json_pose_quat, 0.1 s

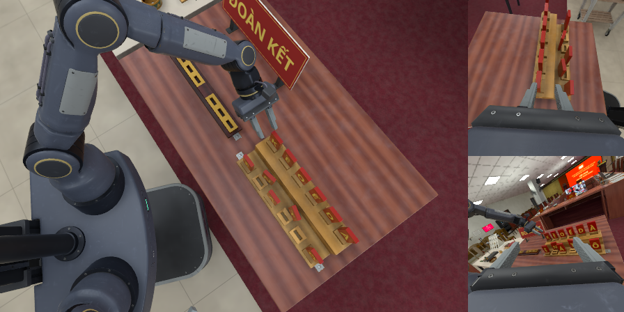R 337 -241 300, 65 75 -7, 68 -62 -39, 110. L 557 175 167, 23 -59 -77, -93 -36 0, 36. Camera 427 -73 894, 3 26 -97, 97 -23 -3
{"right": {"position": [0.337, -0.241, 0.300], "rotation": [0.402, -0.711, -0.166, -0.552], "gripper": 0.110}, "left": {"position": [0.557, 0.175, 0.167], "rotation": [0.192, 0.777, -0.531, 0.280], "gripper": 0.036}}

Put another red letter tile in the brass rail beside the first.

{"right": {"rotation": [0.401, -0.712, -0.166, -0.552]}, "left": {"position": [0.584, 0.124, 0.172], "rotation": [0.191, 0.777, -0.530, 0.282]}}
